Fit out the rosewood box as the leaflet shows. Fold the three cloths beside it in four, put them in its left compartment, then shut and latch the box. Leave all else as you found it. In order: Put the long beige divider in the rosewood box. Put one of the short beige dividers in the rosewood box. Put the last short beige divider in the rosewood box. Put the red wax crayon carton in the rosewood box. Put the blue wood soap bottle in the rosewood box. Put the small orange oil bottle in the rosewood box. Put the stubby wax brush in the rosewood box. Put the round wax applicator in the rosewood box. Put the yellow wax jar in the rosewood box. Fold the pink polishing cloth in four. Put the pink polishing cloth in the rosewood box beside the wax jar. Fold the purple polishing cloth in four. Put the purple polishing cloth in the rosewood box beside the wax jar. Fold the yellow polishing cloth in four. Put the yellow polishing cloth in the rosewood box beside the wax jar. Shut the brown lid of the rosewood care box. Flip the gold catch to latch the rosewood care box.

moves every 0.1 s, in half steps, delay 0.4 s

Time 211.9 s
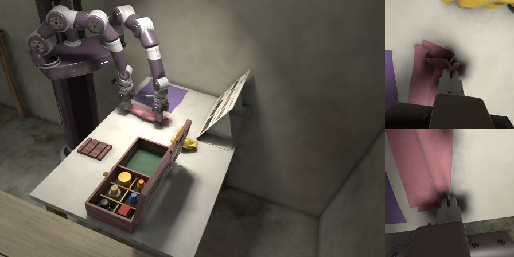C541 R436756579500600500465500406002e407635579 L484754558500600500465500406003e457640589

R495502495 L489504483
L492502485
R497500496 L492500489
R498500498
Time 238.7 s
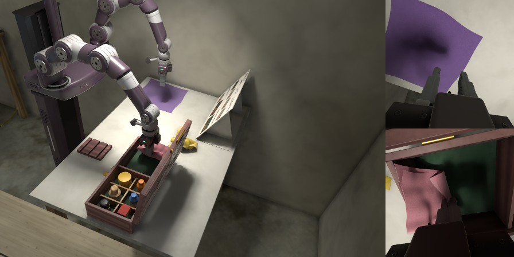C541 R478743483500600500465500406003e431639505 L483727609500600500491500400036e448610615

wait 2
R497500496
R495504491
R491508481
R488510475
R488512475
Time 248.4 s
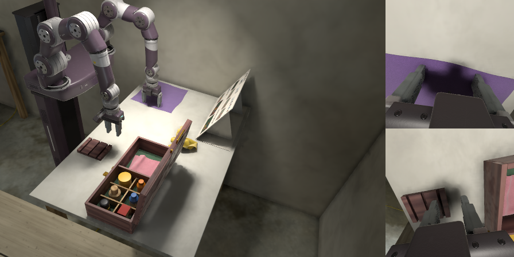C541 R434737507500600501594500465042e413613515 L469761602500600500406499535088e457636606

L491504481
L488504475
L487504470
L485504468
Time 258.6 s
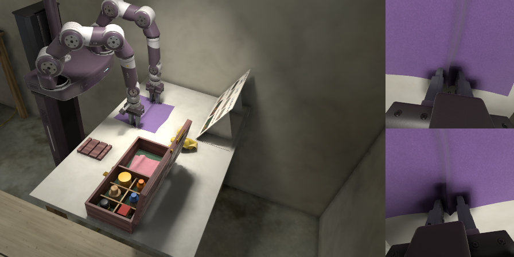C541 R450762553500600500594500465025e432637549 L472761608499600500406499535025e457636611

L500504498500500500497
R498504500500500500497
L498504500500500498497
R498504498500500500497
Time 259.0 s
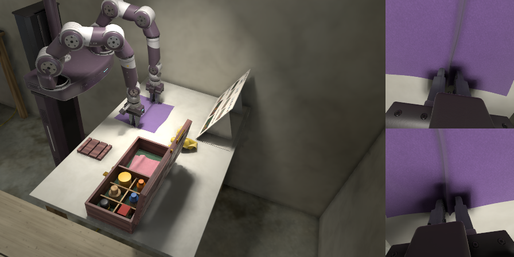C541 R450762553500600500594500465019e432637549 L472761608500600500406499535020e457636611

L498504500498500500497
R498504500500500500497
L500504500500500500497
R498504498500498498497
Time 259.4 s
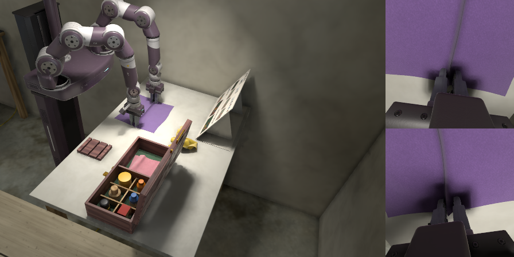C541 R450762553500600500594500465013e432637549 L472761608500600500406500535014e457636611

L500504498500500500497
R500504500500500500497
hold
hold
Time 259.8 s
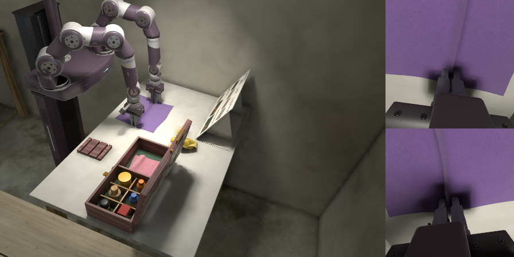C541 R450762553500600500594500465005e432637549 L472761608500600500406500535007e458636611

hold
hold
R498504498502500500508
hold
hold
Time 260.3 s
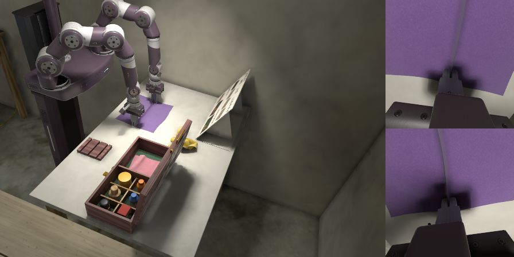C541 R450762553500600500594500465002e432637549 L472761608500600500406500535002e458636611

hold
hold
hold
hold
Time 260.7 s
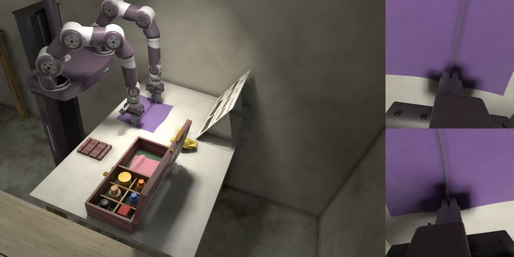C541 R450762553500600500594500465002e432637549 L472761608500600500406500535002e458636611

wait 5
R498504498500500500504 L498504500500500498497
hold
hold
L498504498500500500504
hold
hold
hold
R498500500 L498500498
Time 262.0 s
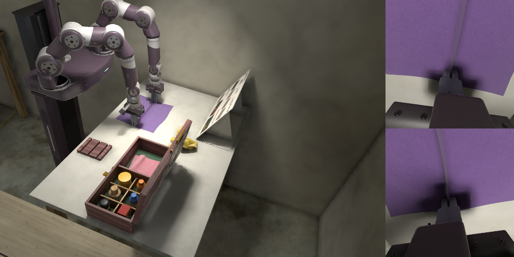C541 R450762553500600500594500465002e432637549 L472761608500600500406500535002e457636611

R498494500 L498494500
R498486498 L498486500
R496476499 L498476498
R494464499 L494464499
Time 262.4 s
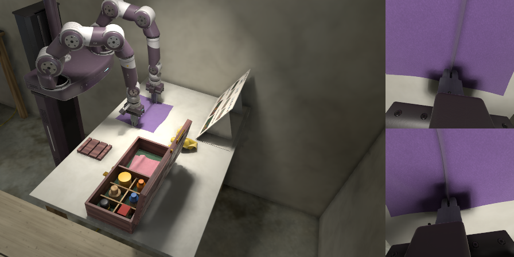C541 R450762553500600500594500465002e432637549 L472761608500600500406500535002e457636611

R492456499 L494456499
R492450499 L492450499
R491446497e467458495 L490446498e488476502
R490444498e479476495 L490444498e468456505
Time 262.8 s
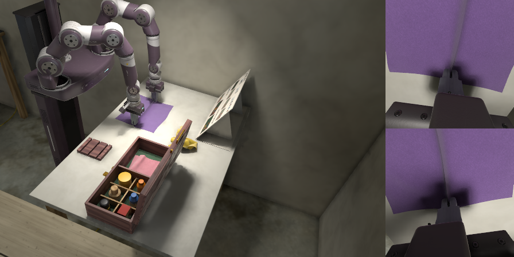C541 R450759553500600500594500465002e431635549 L472758608500600500406500535002e456634611

R488446498e469456495 L488446498
R481448497 L483448496
R475452496 L477450495
R471454494 L473452494
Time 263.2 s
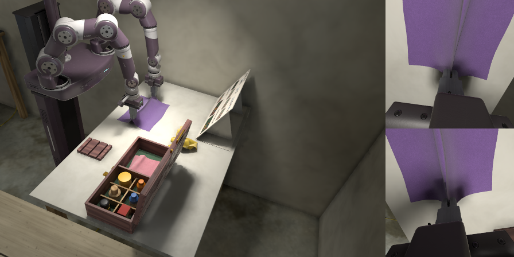C541 R449748553500600500594500465002e426626548 L471747608500600500406500535002e452625612

R469454495 L469454495
R467454495 L469454495
R467454495 L469454495
R467462495 L467460495
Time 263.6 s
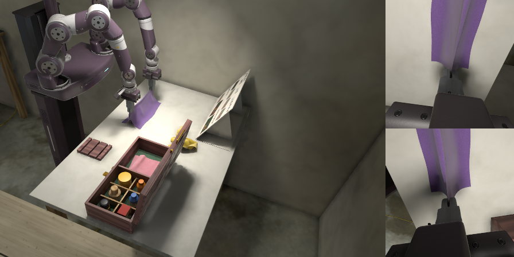C541 R445738552500600501594500465002e419617546 L467736607501600500406501535002e443616613

R469472493 L467470495
R471484492 L471482492
R474494492 L476494491e491490495
R488504490 L490504489e511500490
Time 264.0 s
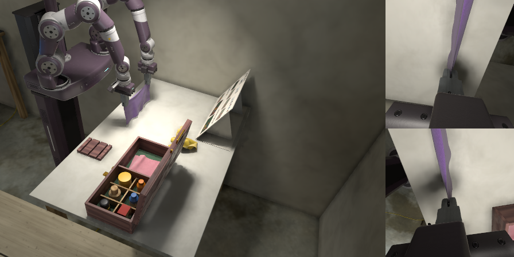C541 R439728551501600501594500465002e410608545 L461727606501600500406501535002e434608614

R506512487 L506512487e524508486
R522518485 L520518485e528518486
R530520483 L528520486e532520487
R532520485 L530520485
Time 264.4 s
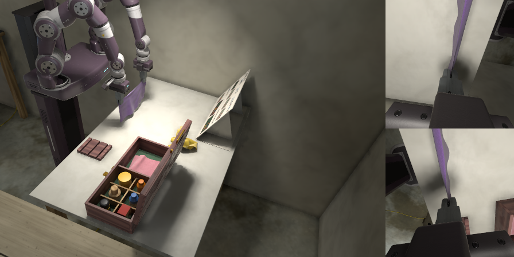C541 R433725550500600501594500465002e405604544 L455724605500600500406500535002e428604614

R534520485498500498500 L534520485
R534520485 L536522484
R538522484 L538522484
R538522484 L538524484
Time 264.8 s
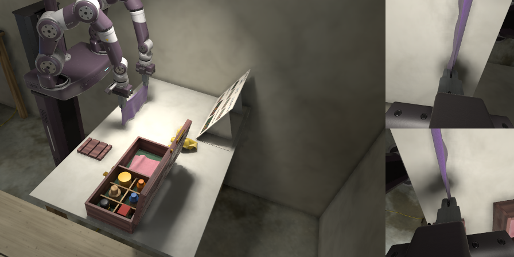C541 R438729547499600501594501465002e410607542 L460728602500600500406500535002e434606611

R538524484 L538524484
R538524484 L538524484
R538524484 L538524484
R538524484 L536524486
